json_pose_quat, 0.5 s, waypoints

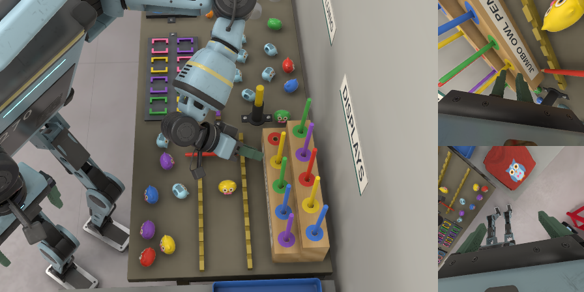R 370 -224 397, 0 0 -100, 0 -100 0, 110. L 517 262 98, 67 49 -56, -74 37 -56, 21. Camera 810 -339 1206, -29 44 -85, 83 56 0
{"right": {"position": [0.370, -0.224, 0.397], "rotation": [0.001, -1.000, 0.000, 0.000], "gripper": 0.110}, "left": {"position": [0.517, 0.262, 0.098], "rotation": [0.470, -0.559, 0.683, -0.029], "gripper": 0.021}}

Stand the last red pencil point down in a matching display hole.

{"right": {"rotation": [0.001, -1.000, 0.001, 0.000]}, "left": {"position": [0.474, 0.257, 0.080], "rotation": [0.360, -0.846, 0.314, -0.238]}}
